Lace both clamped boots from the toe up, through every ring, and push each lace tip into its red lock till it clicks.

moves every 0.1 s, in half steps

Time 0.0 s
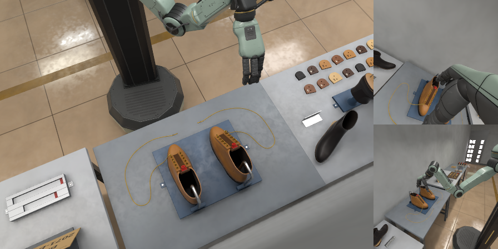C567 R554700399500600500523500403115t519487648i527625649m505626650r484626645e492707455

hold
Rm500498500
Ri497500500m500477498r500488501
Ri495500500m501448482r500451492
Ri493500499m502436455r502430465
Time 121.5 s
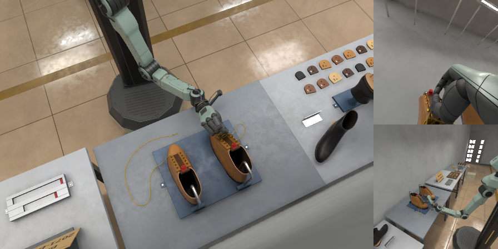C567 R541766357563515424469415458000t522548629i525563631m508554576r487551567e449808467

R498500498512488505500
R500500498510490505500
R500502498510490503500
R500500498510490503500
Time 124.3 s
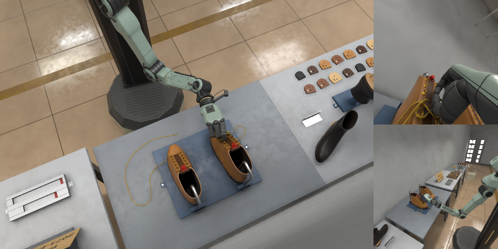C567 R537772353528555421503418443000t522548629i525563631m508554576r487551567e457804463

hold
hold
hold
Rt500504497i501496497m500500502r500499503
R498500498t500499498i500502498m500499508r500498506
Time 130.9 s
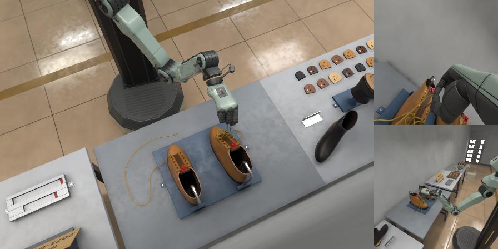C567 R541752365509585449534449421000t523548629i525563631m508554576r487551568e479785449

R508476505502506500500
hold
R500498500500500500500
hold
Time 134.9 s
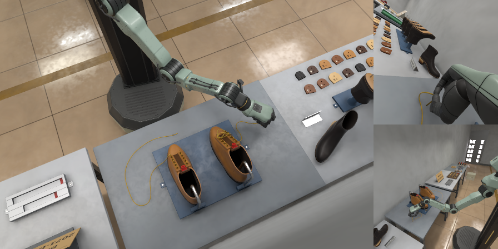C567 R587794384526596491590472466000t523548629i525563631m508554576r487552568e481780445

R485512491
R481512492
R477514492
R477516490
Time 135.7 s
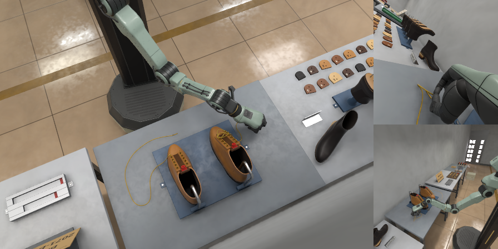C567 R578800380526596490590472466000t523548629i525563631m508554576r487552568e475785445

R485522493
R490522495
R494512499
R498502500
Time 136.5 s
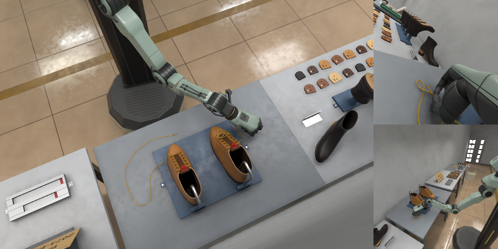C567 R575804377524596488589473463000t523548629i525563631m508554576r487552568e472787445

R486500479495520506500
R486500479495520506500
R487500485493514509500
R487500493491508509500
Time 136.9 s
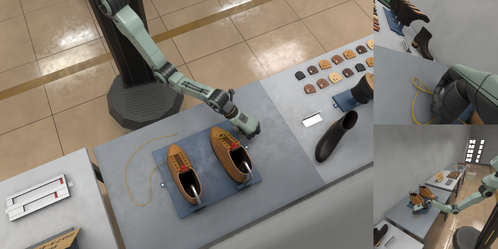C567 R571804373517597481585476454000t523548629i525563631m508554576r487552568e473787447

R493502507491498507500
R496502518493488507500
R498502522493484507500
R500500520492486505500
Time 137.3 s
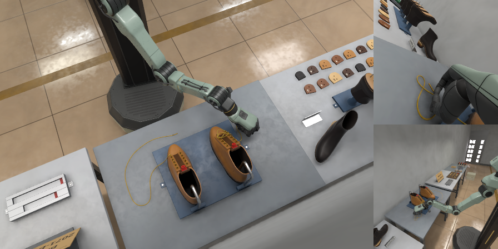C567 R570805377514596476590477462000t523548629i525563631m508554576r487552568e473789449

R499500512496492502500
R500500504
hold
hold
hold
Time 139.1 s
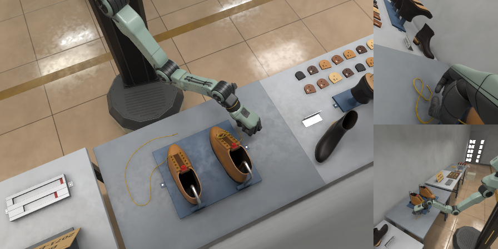C567 R570802377509597479585481451002t522541629i524572631m508552589r487548579e476787449

R506494497510530505500
R504496496510530505500
R506496496510530505500
R506498496508530505500
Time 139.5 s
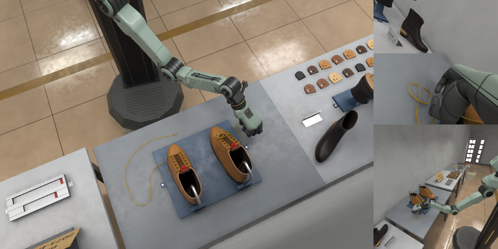C567 R571801377500599487570490429002t522541629i524572631m508552589r487548579e483781448

R504500496508530505500
R504500498510530505500
R504498496508528503500
R502498496504516502500
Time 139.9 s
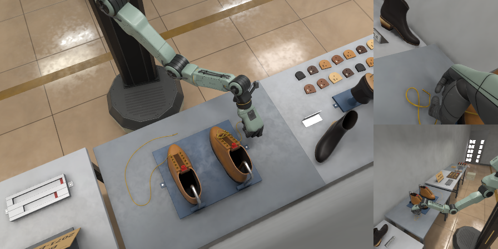C567 R572801376495600495552498415002t522541629i524572631m508552589r487548579e488774447

hold
hold
R510506505500500500500
R521512508
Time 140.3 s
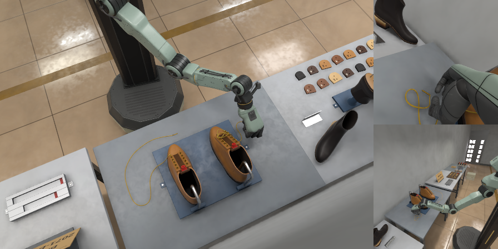C567 R573801376495600496550499414002t522541629i524572631m508552589r487548579e489773447

R525516508
R525516506500500500500
R521514506500502500500
R516512505
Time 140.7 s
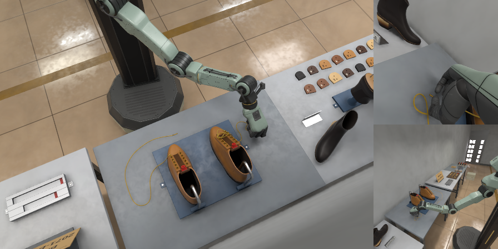C567 R578805378494600496550499413002t522541629i524572631m508552589r487548579e492771448

R510514503
R504512502
R500510502
R500508500
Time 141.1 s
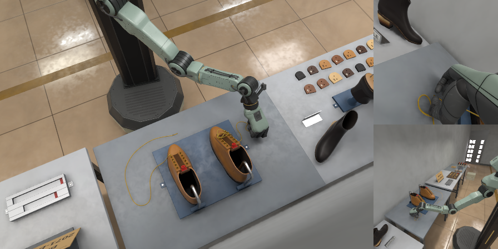C567 R580808378494600496550499413002t522541629i524572631m508552589r487548579e493771449

R500506500
hold
hold
Rt500503500i500497501
Rt500505500i501496501
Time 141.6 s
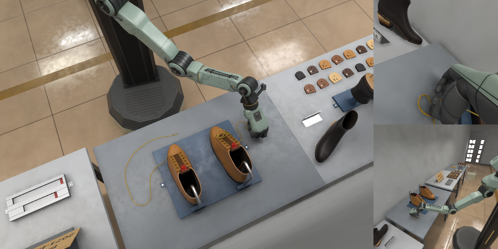C567 R580808378495600496550499413001t522542629i524571630m508552589r487548579e493771449

Ri501495501
Rt500504500i501495500
Rt500503500i500495500
Rt500504500
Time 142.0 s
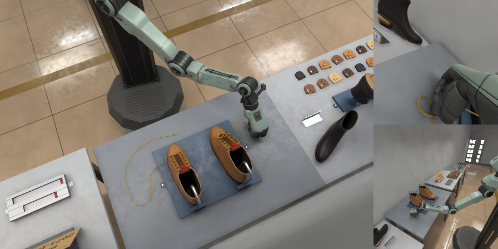C567 R580808378495600496550499413000t522547629i525565630m508552589r487548579e493771449

Rt500500499i500499500
Rt501503497i501497498m500500498r500500498
Rt501505496i501495497m500500496r500500496
Rt501506496
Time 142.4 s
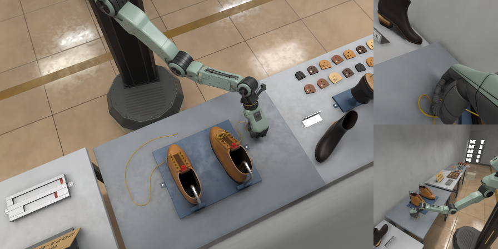C567 R580808378495600496550499413000t523547629i525564630m508553587r487548577e493771449

R498498500t501507497m500500496r500500496
R498492500i501495498m500500496r500500497
R500484500m500500496r500500497
R500478500m500500496r500501497
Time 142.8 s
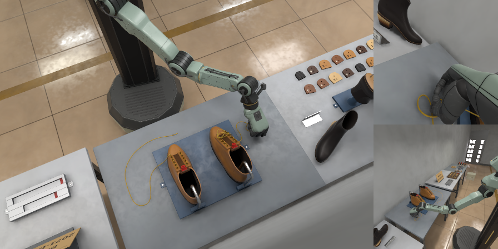C567 R579806378494600496550499413000t522547629i525564630m508553582r487548573e493770449

R500478500498500498500
R498478498494500497500i501494497m500500496r500501497
R498476496489502493500
R497470494483502489500m500501497r500501497
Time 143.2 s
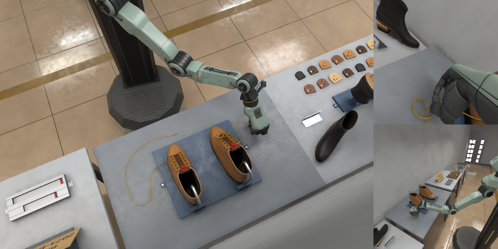C567 R579801378497600491549494413000t523547629i525564630m508553577r487550570e492772450

R495464492477502486500
R493462491475502484500
R493464489473502484500r499502499
R493464489473504484500
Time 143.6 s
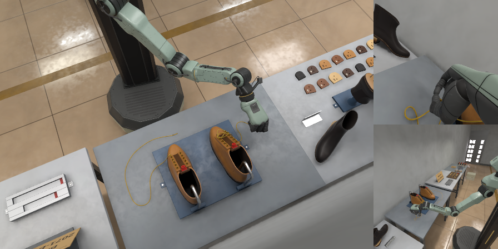C567 R579794375507597475546475415000t523547629i526564630m508554576r487550568e487780454

R495472492479502488500
hold
R500498500
hold
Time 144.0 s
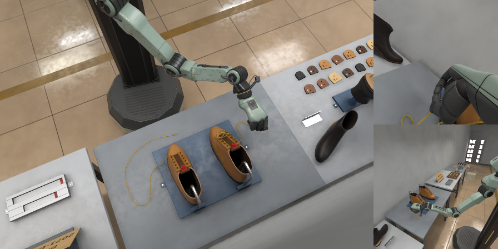C567 R578789374514592464543462418000t523547629i526564630m508554576r486552567e485783456

hold
R494482499496502498500
R488464497492502497500
R482448496490502495500
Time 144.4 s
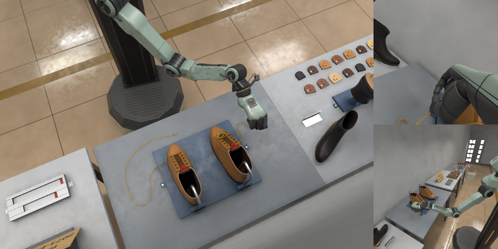C567 R577783373515590460542457420000t523547629i526564630m508554576r486552567e485783456

R477438492488504495500
R475424490484504495500
R471416490481504494500
R469412491481504494500
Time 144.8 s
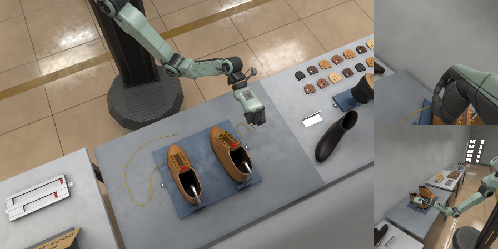C567 R571766370518584448537446425000t523547629i526564630m508554576r486552567e484784456

R469410491479504494500
R469410489479506492500
R467420489479506492500
R467460487475506490500
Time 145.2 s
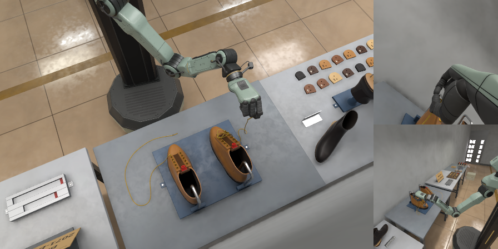C567 R565748368520575437531434432000t523547629i526564630m508554576r486552567e485783455

R467506487471506490500
R473550488473506490500
R477574488477504490500
R469572487477502488500
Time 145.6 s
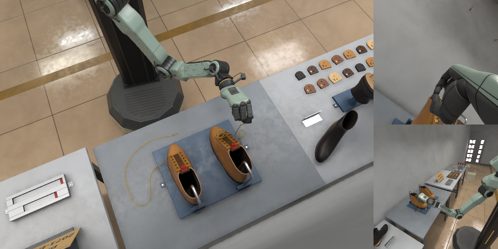C567 R558755365523559423523420445000t523547629i526564630m508554576r486552567e474794461

R458552483479500486500
R452534482481498488500
R452520482483498489500
R459516485489498491500
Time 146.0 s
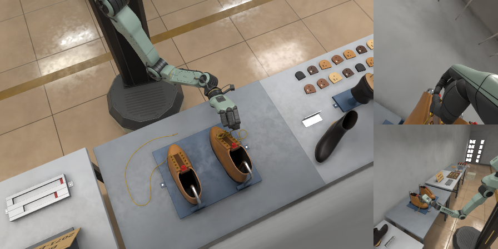C567 R548763360529544415515410459000t523547629i526564630m508554576r486552567e461803465

R465516487
R471514488
R475512490
R486506495
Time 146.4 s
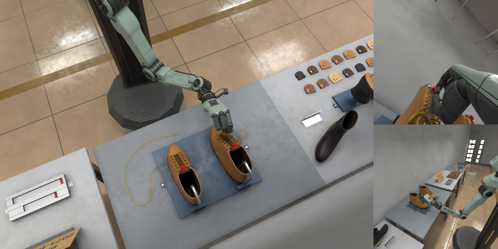C567 R542766358530543415514410460000t523547629i526564630m508554576r486552567e455805466

R496502498
hold
hold
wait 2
R498502498510496501500
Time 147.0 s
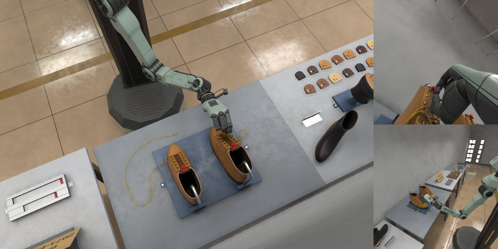C567 R542766358530544415514410458000t523547629i526564630m508554576r486552567e455806466

R498504496520490502500
R500502496526486502500
R500504496528486502500
R500506496530484503500
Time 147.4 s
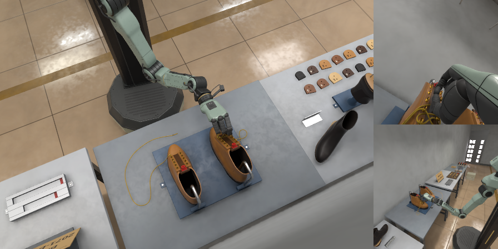C567 R542768357537560429521420443000t523547629i526564630m508554576r486552567e456804462

R500510496530484503500
R500510498522488502500
R500514498512494501500
R502510498
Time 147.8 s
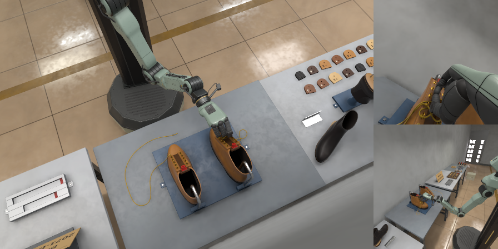C567 R542771357541570441526429435000t523547629i526564630m508554576r486552567e456802458

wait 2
R500500500
hold
R500500500500502500500
R500500500502506498500
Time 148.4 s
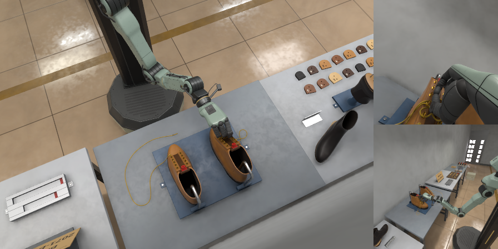C567 R542772357540570441525429434000t523547629i526564630m508554576r486552567e456802458

R498500498
R494502495
R489502491498504502500
R489502491499508506500
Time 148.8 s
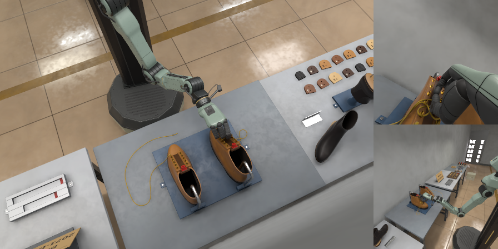C567 R541772356539570440523429433000t523547629i526564630m508554576r486552567e456802458

R491500493497510508500
R492500495495512512500
R492502495495514514500
R491500493495514514500
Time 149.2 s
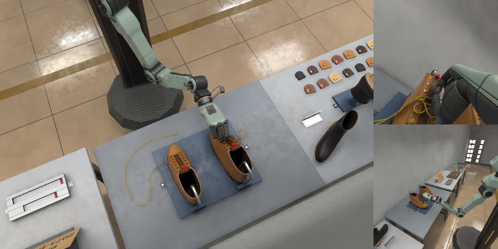C567 R538772354525571434524429433000t523547629i526564630m508554576r486552567e459801458

R494500497497512510500
R496500498498506504500
hold
hold
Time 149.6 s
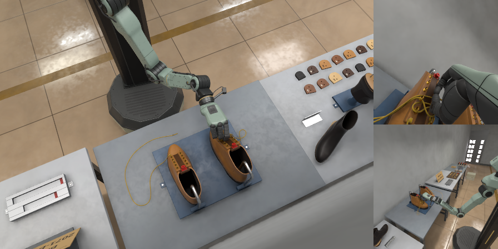C567 R537772353520571432523429433000t523547629i526564630m508554576r486552567e460801458

Rt500505497i500497498
R500500500t500502499i500499499
Rt500499500i500501500
hold
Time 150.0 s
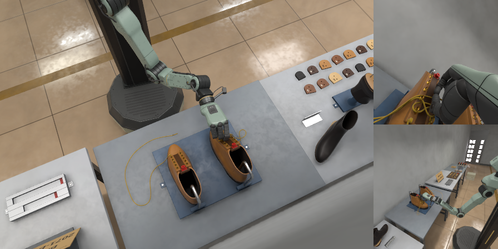C567 R537772353520571432523429433000t522547629i525564630m508554576r486552567e460801458

Rt500498500i500501500
Rt500498500i500502500
Rt500496500i500504500
Rt500496500i499505500
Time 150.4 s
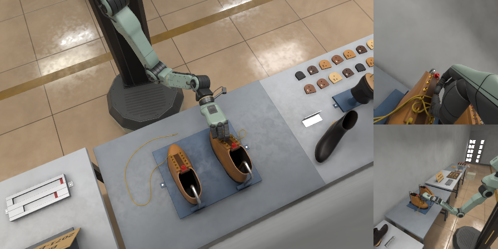C567 R537772353520571432523429433000t523544629i525567630m508554576r486552567e460801458

Rt500496500i500503500
Ri500501500
Rt500498500
R497492506
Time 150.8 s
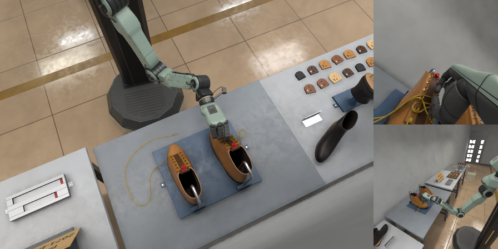C567 R537772353520571432523429433001t523541629i525569630m508554576r486552567e460801458

R493486515
R489484515503494494500t500501500m500499505r500498504
R487488509507486487500i499501500m500499507r501497507
R482492500507480483500i499501501m500500507r501497508
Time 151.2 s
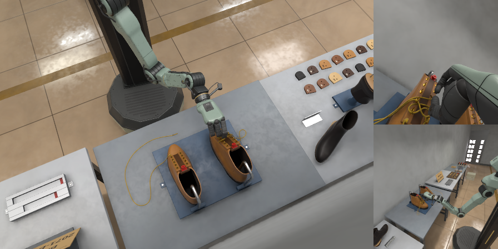C567 R535769356529571436524430433001t523541629i525570630m508553581r486549572e458802459

R482498496508478479500t499501500m499500507r500498508
R481500494510478479500m499500507
R483504491508478479500m500499504r500500503
R485504489508478477500m500500502r500500502
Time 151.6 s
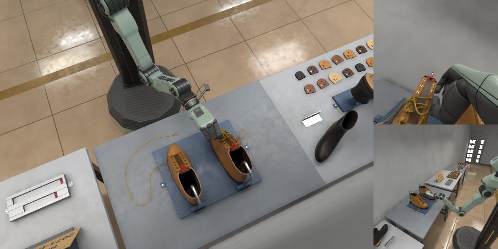C567 R532769355550569448524431432000t522542629i524571631m508552588r486548579e450804457

R485506487508478479500m500500501
R489510485508480481500
R492512483507484483500
R497508488503490490500
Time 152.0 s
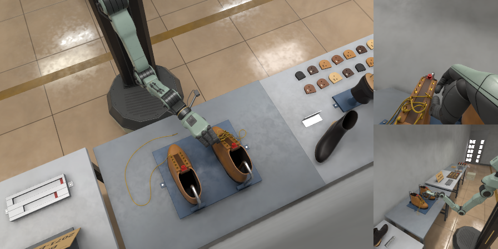C567 R530771352566563459524431432000t522542629i524571631m508552589r486548580e445805455

hold
hold
R500500502
hold
hold
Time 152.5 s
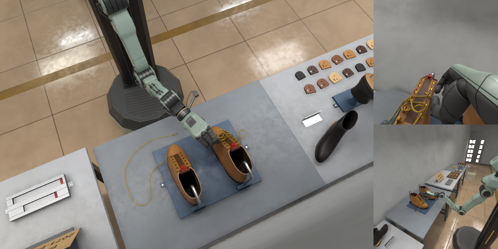C567 R530771352566563460524431432000t522542629i524571631m508552589r486548580e444805454

R502502500512508497500
R504506498522516496500
R504506496524520494500
R504508496524520494500
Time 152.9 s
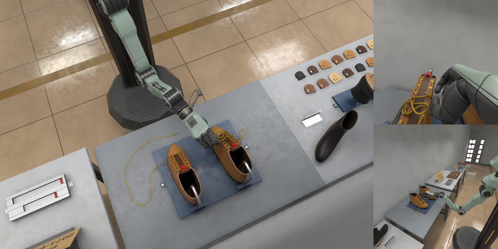C567 R531772352565566462515440421000t522542629i524571631m508552589r486548580e447804454

R506508497520516496500
R506508496514510497500
R508508495
R506506497
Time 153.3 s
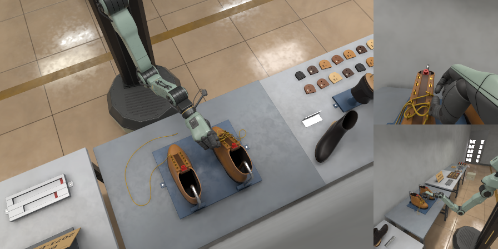C567 R532775351563568464507449414000t522542629i524571631m508552589r486548580e449803453

R504502500
hold
R500500500
hold
Rt500502500i500498500
Rt500505500i500495500
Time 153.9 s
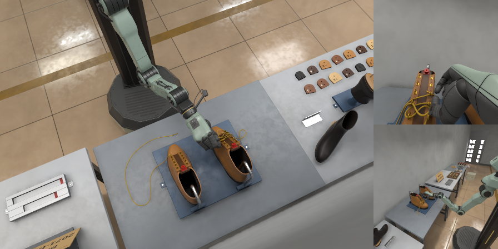C567 R533775351563568464507448415000t522543629i524570631m508552589r486548580e449803453

hold
Rt500504500i501494499
Rt500504500i501494499
Rt500501500i500497499
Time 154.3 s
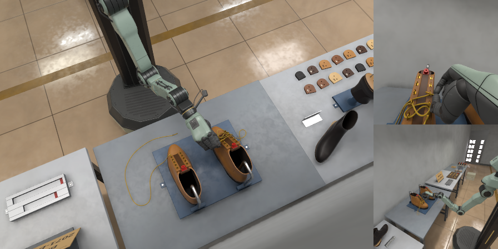C567 R532775351563568464507448415000t522548629i525566632m508552589r486548580e449803453

R502502502t501501499i501496498r500500499
Rt501504497i501493496m500500497r500500497
Rt501506496i502491495m500500496r500500496
R494502499t501506497r500500496
